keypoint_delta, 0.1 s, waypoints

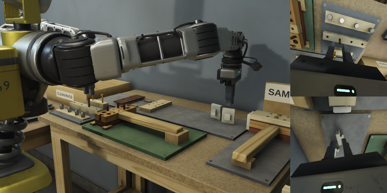R 292 272 948, 0 100 0, -49 0 -87, 25. L -226 265 1090, 1 100 0, -75 0 67, 24. Base. Camera 1220, 0 26 97, 100 1 0

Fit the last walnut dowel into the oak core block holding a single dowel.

R499500500501500500502500500 L497501503500500499500499499 B500500500
